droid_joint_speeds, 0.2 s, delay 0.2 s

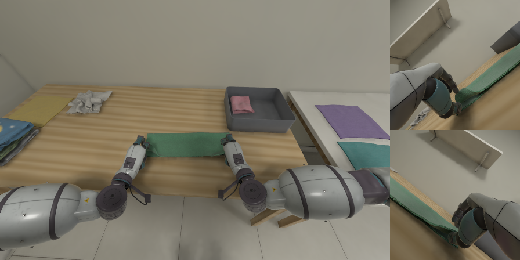R joints 88 56 -114 131 -42 -79 106, 599 -143 824, 71 3 -70, 69 14 71, 31, tips 21 33 153, 30 83 155, 6 84 154. L joints 70 67 -95 133 -46 -71 101, 581 227 827, 71 4 -71, -71 13 -70, 32, tips 21 -33 153, 30 -78 154, 6 -92 154. Torso joints 442. Base. Head 0 49. Camera 212 0 1394, 66 0 -75, 0 -100 0

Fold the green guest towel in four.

[0.00, 0.00, 0.00, 0.00, 0.00, 0.00, 0.00, 0.74, 0.000, 0.000, 0.000, 0.000, 0.000, 0.000, 0.000, 0.000, 0.000, 0.00, 0.00, 0.00, 0.00, 0.00, 0.00, 0.00, 0.70, 0.000, 0.000, 0.000, 0.000, 0.000, 0.000, 0.000, -0.020, 0.001, 0.000, 0.000, 0.000, 0.00, 0.00, 0.00]
